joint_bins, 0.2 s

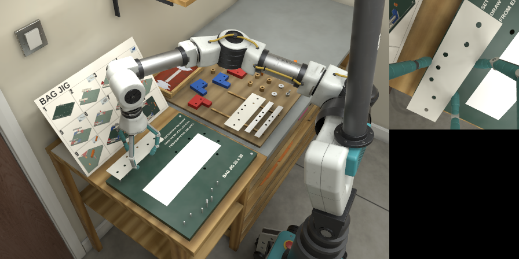R joints 111 -1 -92 60 -82 92 66, 612 166 67, 2 0 -100, -100 8 -2, 73, tips 0 -48 199, 35 22 199, -33 22 199. Torso joints 195. Base. Camera 56 705 1004, 36 -57 -73, -85 -53 -1

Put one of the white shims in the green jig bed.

127 129 127 132 126 126 132 85 128 128 128 128 128 128 128 128 128 128 128 128 128
